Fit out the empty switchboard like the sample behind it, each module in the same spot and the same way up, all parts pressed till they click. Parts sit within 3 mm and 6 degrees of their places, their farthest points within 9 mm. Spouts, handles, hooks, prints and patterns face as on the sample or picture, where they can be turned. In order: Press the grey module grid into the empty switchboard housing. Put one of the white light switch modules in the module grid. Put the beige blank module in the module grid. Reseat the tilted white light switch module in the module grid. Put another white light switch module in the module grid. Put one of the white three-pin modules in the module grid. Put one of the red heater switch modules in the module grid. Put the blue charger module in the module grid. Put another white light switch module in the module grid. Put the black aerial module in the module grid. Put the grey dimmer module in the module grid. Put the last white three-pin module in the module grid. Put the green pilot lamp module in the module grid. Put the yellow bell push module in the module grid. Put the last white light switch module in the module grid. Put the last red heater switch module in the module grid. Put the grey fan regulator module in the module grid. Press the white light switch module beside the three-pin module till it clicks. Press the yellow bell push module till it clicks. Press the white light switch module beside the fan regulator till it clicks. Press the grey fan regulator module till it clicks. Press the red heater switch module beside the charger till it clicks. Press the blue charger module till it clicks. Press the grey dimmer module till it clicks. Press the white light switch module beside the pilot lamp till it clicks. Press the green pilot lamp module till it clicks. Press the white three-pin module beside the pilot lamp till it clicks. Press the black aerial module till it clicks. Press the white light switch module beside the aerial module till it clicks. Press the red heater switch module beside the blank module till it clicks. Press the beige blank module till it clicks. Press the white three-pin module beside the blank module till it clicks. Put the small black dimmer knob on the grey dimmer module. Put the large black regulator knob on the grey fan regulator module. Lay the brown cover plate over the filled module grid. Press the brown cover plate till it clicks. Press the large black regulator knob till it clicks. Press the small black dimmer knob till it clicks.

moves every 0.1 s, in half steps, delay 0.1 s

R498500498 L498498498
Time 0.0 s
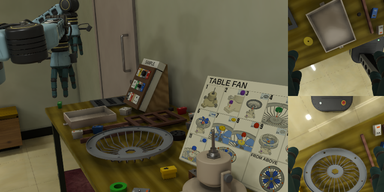C514 R428560536500600500501500600112t519434631i519566631m481566631r481434631e427514460 L419540637500600500499500400112t519566631i519434631m481434631r481566631e353518654

B501503501
B503510503
L498500500 B506519507
B509529510
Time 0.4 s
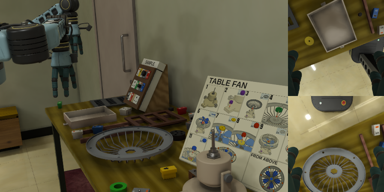C514 R429560540500600500501500600112t519434631i519566631m481566631r481434631e429514465 L419539641500600500500500400112t519566631i519434631m481434631r481566631e353518658

B512538513
B514545516
R497498504 B516551518
B517555519
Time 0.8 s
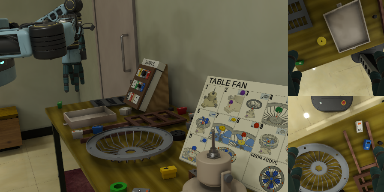C514 R435560563500600500496500600112t519434631i519566631m481566631r481434631e437514487 L420540664500600500504500400112t519566631i519434631m481434631r481566631e353518677

B518557519
B518557520
B517557520
B516554519
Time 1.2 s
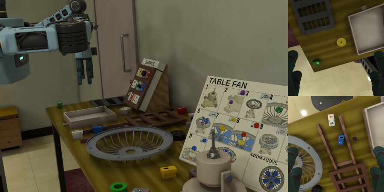C514 R440560593500600500490500600112t519434631i519566631m481566631r481434631e447514517 L420540693500600500510500400112t519566631i519434631m481434631r481566631e351518702

B515549517
B513542515
B511534512
B508526509
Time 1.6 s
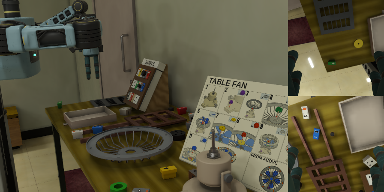C514 R443560616500600499486500599112t519434631i519566631m481566631r481434631e453514540 L418540715500600499514500401112t519566631i519434631m481434631r481566631e349518720

B506516505
B502507502
hold
hold
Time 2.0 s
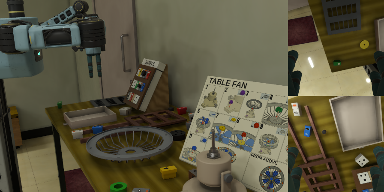C514 R443560621500600500485500599112t519434631i519566631m481566631r481434631e454514545 L418540719500600500515500401112t519566631i519434631m481434631r481566631e349518725

hold
hold
hold
hold
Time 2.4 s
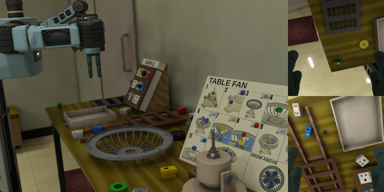C514 R443560621500600500485500599112t519434631i519566631m481566631r481434631e454514546 L418540719500600500515500401112t519566631i519434631m481434631r481566631e349518725

hold
hold
R498494471500500502500 L495524495500506500500t500495500i500505500m500505500r500495500
R497490445499500504500 L489552492500516498500e475530491
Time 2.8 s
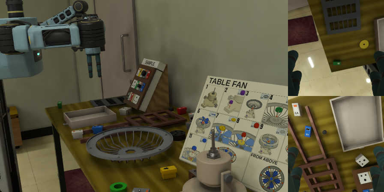C514 R443560620500600500485500599112t519434631i519566631m481566631r481434631e454514545 L417540719500600500515500401112t519565631i519435631m481435631r481565631e348518725

R496490407499500508500 L477588487501540496500t500495500i500505500m500505500r500495500e454556480
R496494374499500510500 L467610477501564492500t500497500i500505501m500505501r500495501e440582466
R495502352498500514500 L458620468499584490500t500491502i500514503m500514503r500486503e430590450
R495508340496500514500 L454620466498596488500t500500499i500500499m500500499r500500499e423580440
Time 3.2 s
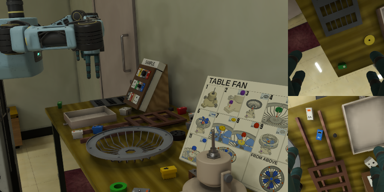C514 R443559603495600500485499599112t519434631i519566631m481566631r481434631e453515527 L413557717503600500484500401099t519558632i519443632m481443632r481557632e340529720

R493512336496500516500 L456612466496602487500t500502500i500497499m500497499r500503499e430572434
R493516334496500516500 L461606471493604489500t500504499e439554440
R495516336496500516500 L471600476491606491500e459554446
R495520336496500514500 L481594479491606493500e477538463
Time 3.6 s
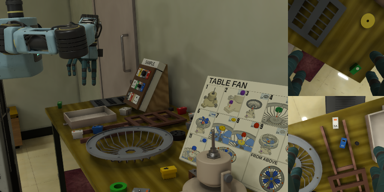C514 R442561576486599499485499599112t519434631i519566631m481566631r481434631e441518501 L407576712507599493432500427103t519560631i519440631m481440631r481559631e329540709

R495520336494500513500 L494590485489606492500
R495524340494500513500 L506586489489606494500e514518502
R495524354496500514500 L521582495489604494500e537508523
R495524372496500512500 L536578499488604496500
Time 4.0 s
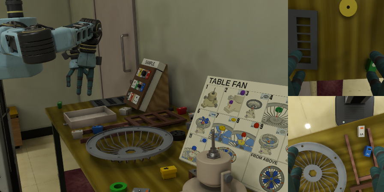C514 R442565550479598498485499599112t519434631i519566631m481566631r481434631e420517483 L407591709503598482402499479103t519560631i519440631m481440631r481560631e330543709

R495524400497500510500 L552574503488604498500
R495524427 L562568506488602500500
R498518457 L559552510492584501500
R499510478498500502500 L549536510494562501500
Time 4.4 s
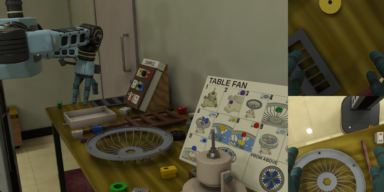C514 R441568536475597497485499599112t519434631i519566631m481566631r481434631e408515477 L416603710491597477407500536104t519560631i519440631m481440631r481560631e346537720

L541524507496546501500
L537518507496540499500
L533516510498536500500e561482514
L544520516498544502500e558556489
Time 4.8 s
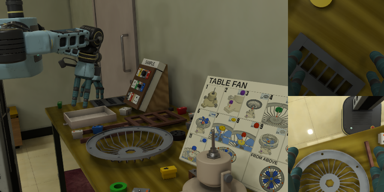C514 R441569535474597497485500599112t519434631i519566631m481566631r481434631e408515477 L423607711484596478419500559104t519560631i519440631m481440631r481560631e359530725

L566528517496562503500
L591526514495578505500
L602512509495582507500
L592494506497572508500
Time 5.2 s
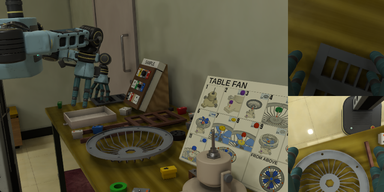C514 R441569535475597496485500599112t519434631i519566631m481566631r481434631e408515477 L435611715473595483447501585104t519560631i519440631m481440631r481560631e375546719

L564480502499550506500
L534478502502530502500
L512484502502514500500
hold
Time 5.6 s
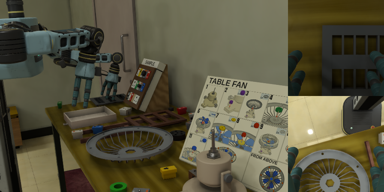C514 R441569535474597496485500599112t519434631i519566631m481566631r481434631e407515477 L444608716468594489468500595104t519560631i519440631m481440631r481560631e385549716

hold
hold
L498488518
L493478537500498500500
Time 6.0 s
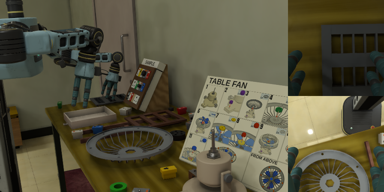C514 R441569535474597496485500599112t519434631i519566631m481566631r481434631e408515477 L444608716467594490469500595104t519560631i519440631m481440631r481560631e386548716

L489478565500496500500
L488488579
L489506571500496500500
L491520551
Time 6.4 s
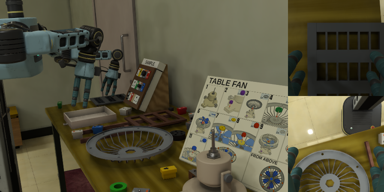C514 R441569535474597496485500599112t519434631i519566631m481566631r481434631e407515477 L442606728468594488467500594104t519560631i519440631m481440631r481560631e386546717

L494520528
hold
hold
hold
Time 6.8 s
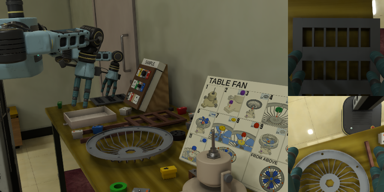C514 R441569535474597496485500599112t519434631i519566631m481566631r481434631e408515477 L442608731468594488466500594104t519560631i519440631m481440631r481560631e387546717

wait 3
L496498497
hold
hold
L498498500
hold
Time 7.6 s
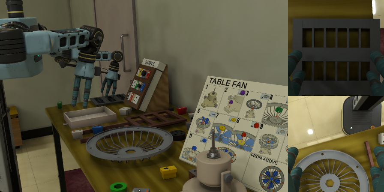C514 R441569535474597496485500599112t519434631i519566631m481566631r481434631e408515477 L442608731468594489466500594104t519560631i519440631m481440631r481560631e386546717

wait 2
L498512500
L498528500
L498538500
L498536500
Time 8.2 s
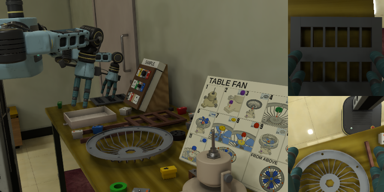C514 R441569535474597496485500599112t519434631i519566631m481566631r481434631e408515477 L442612731468594488466500594104t519560631i519440631m481440631r481560631e387547716

L498524502
L498512500
hold
hold
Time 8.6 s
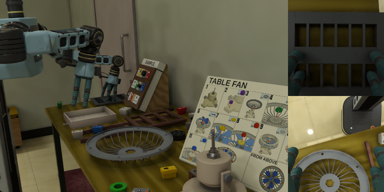C514 R441569535474597496485500599112t519434631i519566631m481566631r481434631e408515477 L442615731468594489466500594104t519560631i519440631m481440631r481560631e388548715

hold
L498500500t500495500i500504500m500504500r500496500
L498502500
Li500504500m500504500r500496500
L498502500t500498501i500504501m500505501r500496501
Lt500489502i500517503m500519503r500482503
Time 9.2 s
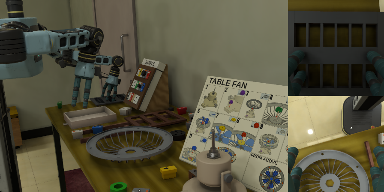C514 R441569535474597496485500599112t519434631i519566631m481566631r481434631e408515477 L442616731468594489466500594095t519555631i519444631m481442631r481557631e388548715

Lt500481501i500530501m500532501r500468501
Lt500480500i500532499m500536500r500465500
L498498500t500509498i500491497m500501499r500499499
L498476500i500482496
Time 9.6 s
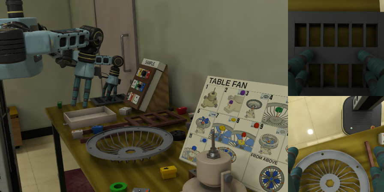C514 R441569535474597497485500599112t519434631i519566631m481566631r481434631e408515477 L442615731468594488466500594056t519536633i519464633m481445632r481556632e388548715

L493450493i500475496r500498499
L478432465500498498500t500506499i500487498r500497500
L462432435i500498500m500503500r500496500
L449442409m500504501
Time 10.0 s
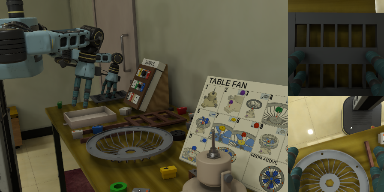C514 R441569535474597496485500599112t519434631i519566631m481566631r481434631e408515477 L440608729468594489466500594096t519554631i519442630m481443630r481557630e382545718

L443454396500498502500i500503501r500495501
L442462388m500505501
L445468384498496502500
L449472380m500506501r500495501
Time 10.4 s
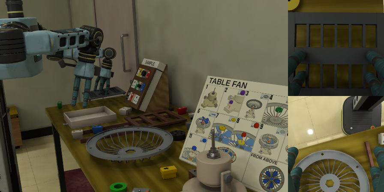C514 R441569535474597496485500599112t519434631i519566631m481566631r481434631e408515477 L432601712468594489465499594093t519554631i519445631m481443630r481556630e372541722

L453476379r500494501
L460478378496496501500m500507501
L466480375r500494502e505516493
L476482372m500507501r500493502e522522489
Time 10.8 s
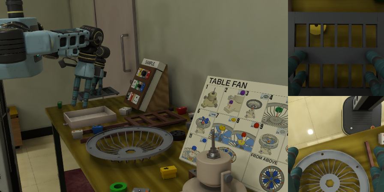C514 R441569535474597496485500599112t519434631i519566631m481566631r481434631e408515477 L425597692469594488463499593093t519554631i519445631m481443630r481556630e369541722

L483486371498496500500m500508502e538526485
L489488369r500492502e551534478
L495492370e564534474
L501494369498498500500r500491501e577534466
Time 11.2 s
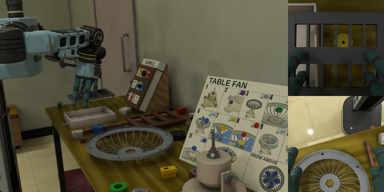C514 R441569535474597496485500599112t519434631i519566631m481566631r481434631e408515477 L422595671469594488462499592093t519554631i519445631m481444631r481557631e377546719

L507498372498496500500m500509501r500491501e584532459
L510506376e585532451
L513514387r500491501e576538445
L510524410
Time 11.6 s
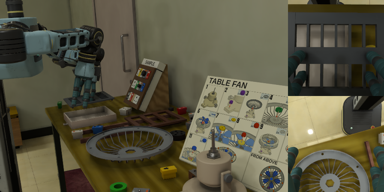C514 R441569535474597496485500599112t519434631i519566631m481566631r481434631e408515477 L423595650469594487460499592093t519554631i519445631m481444631r481556631e390552712

L506530440m500510501r500490501
L502524468
Lm500511502
Lr500489502
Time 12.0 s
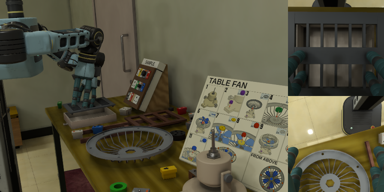C514 R441569535474597496485500599112t519434631i519566631m481566631r481434631e408515477 L425600640469594487460500592093t519554631i519445631m481444631r481556631e394556707

hold
hold
L497506504499500504500m500512502r500488502
L497514506497500508500
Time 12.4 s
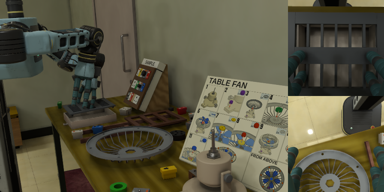C514 R441569535474597496485500599112t519434631i519566631m481566631r481434631e408515477 L425600640469594486460500592093t519554631i519445631m481444631r481556631e394556707

L497522506
L499524504
L500524502m500513502r500487502
L500520500
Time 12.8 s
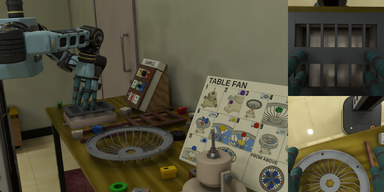C514 R441569535474597496485500599112t519434631i519566631m481566631r481434631e408515477 L425604640465593485460500592093t519554631i519445631m481444631r481556631e393557706

L498518500
L498516500m500514502
L498514500r500486502
L498512502
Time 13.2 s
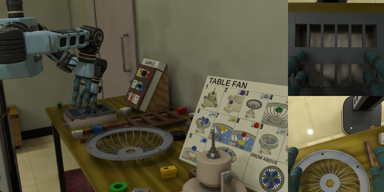C514 R441569535474597497485500599112t519434631i519566631m481566631r481434631e408515477 L425607640466593485460500592093t519554631i519445631m481444631r481556631e393558706

L498508502
hold
Lm500515501r500485501
L498500500
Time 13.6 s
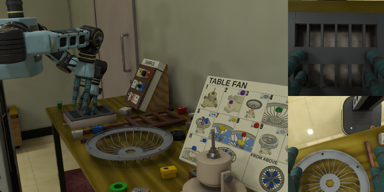C514 R441569535474597497485500599112t519434631i519566631m481566631r481434631e408515477 L425608640466593485460500592093t519554631i519445631m481444631r481556631e393558706

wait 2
L498508502m500515502r500484502
L498514502m500516502
L498522502
L498526502r500483502
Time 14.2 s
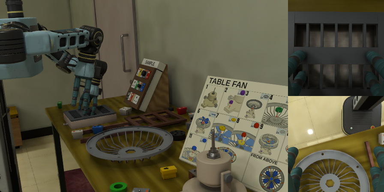C514 R441569535475597497485500599112t519434631i519566631m481566631r481434631e408515477 L425609640466593485460500592093t519554631i519445631m481444631r481556630e393558706

L498526502
hold
L498516502m500516502r500482502
L498508502
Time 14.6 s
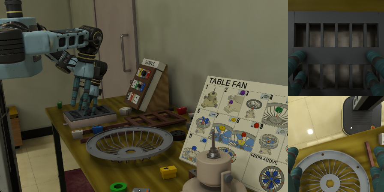C514 R441569534475597497485500599112t519434631i519566631m481566631r481434631e408515477 L425609640466593485460500592093t519555631i519445631m481445631r481556630e393558705

L498500502m500517503r500481503
L498496502t499500501i500501501
L498496502
Lr500481502
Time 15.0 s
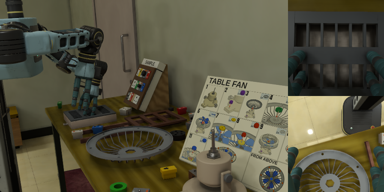C514 R441569535474597497485500599112t519434631i519566631m481566631r481434631e408516477 L425609640466593485460500592093t518555631i519446631m481444631r481556631e393558706

L498498502m500518502r500480502
Lt501500500
Li500499500
hold
Lr500480502
Lm500519501
L498500502
hold
Lm500520501r500480501
hold
Lr500479501
Lm500521501
hold
Lt500507499i500493499m500513504r500488504
Lm500512504r500489504
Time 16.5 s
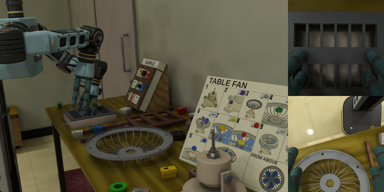C514 R441569535474597497485500599112t519434631i519566631m481566631r481434631e408515477 L425609640466593485460500592094t519555632i519445632m481444630r481555631e393558706

L498498500m500511505r500491505
Li500497500m500510504r500491503
L498498500m500509503r500492502
L496492499m500508502r500493501
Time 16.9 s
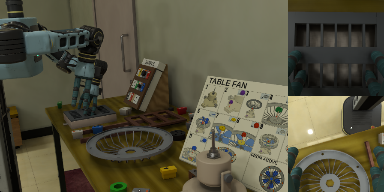C514 R441569535474597497485500599112t519434631i519566631m481566631r481434631e408515477 L425608640466593485460500592107t519561631i519438631m481443633r481556633e393558706

L496482499m500507502r500494501
L496470499m500506501r500496501
L498468500m500505501r500497501
L498478502m500503500r500499500
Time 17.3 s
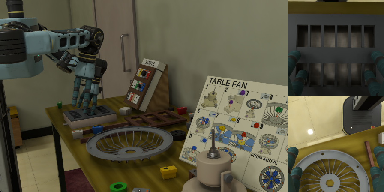C514 R441569535474597496485500599112t519434631i519566631m481566631r481434631e408515477 L425605640466593485460500592107t519561631i519438631m481446634r481555634e393557706

Lm500494498r500506498
Lm500491497r500508497
hold
Lm500495498
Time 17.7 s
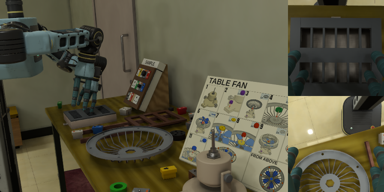C514 R441569535474597497485500599112t519434631i519566631m481566631r481434631e408515477 L425603640466593485460500592107t519561631i519438631m481442632r481559632e393557706

L497498504500498500500t500493500i500506500m500504499r500496499
L504488519500486500500t500487501i500512500m500511500r500489500
L509478539500472500500t500487500i500512500m500512500r500488500
L520474575500448502500t500488500i500511500m500511500r500489500
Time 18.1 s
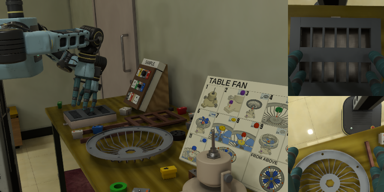C514 R441569535474597497485500599112t519434631i519566631m481566631r481434631e408515477 L425602642466593484456500590091t519552631i519445631m481446631r481554631e392555708

L529478605498426502500t500489500i500511500m500511500r500489500
L538482626498410502500t500494500i500511500m500511500r500489500
L545488635498402502500t500495500i500510500m500504500r500490500
L551490636498398502500t500496500i500504500m500504500r500496500
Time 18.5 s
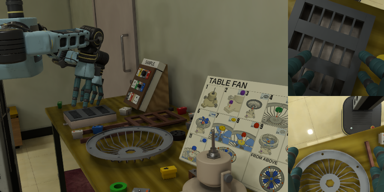C514 R441569535474597497485500599112t519434631i519566631m481566631r481434631e407515477 L430599658475592470423500564067t519541631i519458631m481458631r481542631e379545719

L559494635498396502500t500499500m500501500
L566494630496396499500t500494499i500508499m500510499r500492499
L572496626496398499500t500499500i500502500m500503500r500498500
L579498621498398498500t500493499i500510499m500509499r500490499
